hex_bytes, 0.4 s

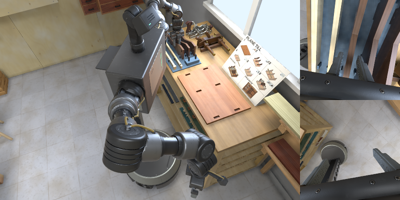R 107 876 255, 0 100 0, -30 0 -95, 110. L 125 1125 1454, 0 100 0, 94 0 34, 34. Base. Camera 1216, -7 79 61, 100 9 0

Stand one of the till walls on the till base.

8008008008008008000007FF80794A800800800B1B800800800
